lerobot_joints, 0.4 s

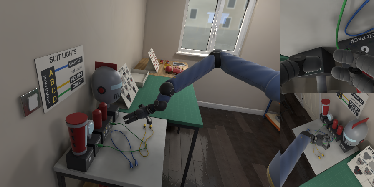R joints 101 59 -120 114 -39 -46 62, 873 -398 80, 75 -13 -64, 31 93 18, 16, tips 0 -20 159, 15 18 160, -15 18 160. Torso joints 666. Base. Camera 565 514 707, 23 -88 -41, -95 -29 8
{"j1.pos": 100.7, "j2.pos": 59.0, "j3.pos": -120.0, "j4.pos": 114.2, "j5.pos": -38.6, "j6.pos": -46.0, "j7.pos": 62.1, "grip.pos": 10, "thumb_x.pos": 0.0, "thumb_y.pos": -19.9, "thumb_z.pos": 159.1, "index_x.pos": 15.2, "index_y.pos": 18.4, "index_z.pos": 160.3, "middle_x.pos": -15.2, "middle_y.pos": 18.2, "middle_z.pos": 160.3, "t1.pos": 665.6, "forward.pos": 0.0, "left.pos": 0.0, "turn_left.pos": 0.0}

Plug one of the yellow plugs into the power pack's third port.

{"j1.pos": 100.3, "j2.pos": 53.0, "j3.pos": -116.6, "j4.pos": 116.4, "j5.pos": -72.6, "j6.pos": -49.0, "j7.pos": 108.4, "grip.pos": 10, "thumb_x.pos": 0.0, "thumb_y.pos": -19.9, "thumb_z.pos": 159.1, "index_x.pos": 15.2, "index_y.pos": 19.0, "index_z.pos": 160.7, "middle_x.pos": -15.2, "middle_y.pos": 18.3, "middle_z.pos": 160.4, "t1.pos": 665.9, "forward.pos": 0.1, "left.pos": 0.0, "turn_left.pos": 0.0}
